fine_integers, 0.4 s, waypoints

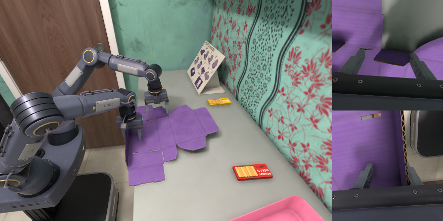R 469 -23 815, -1 0 -100, -100 3 1, 56. L 600 119 851, 2 -1 -100, 100 6 2, 90. Base. Camera 588 -649 1402, 6 81 -58, 99 -11 -4
46947,-2343,81486,21801,-22549,-135,5642,60041,11946,85063,21350,22741,168,8988,0,0,0

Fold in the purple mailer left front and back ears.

46952,-2529,80154,21598,-22394,-443,5750,58556,11775,85956,21507,22824,-81,8806,-23,-7,2
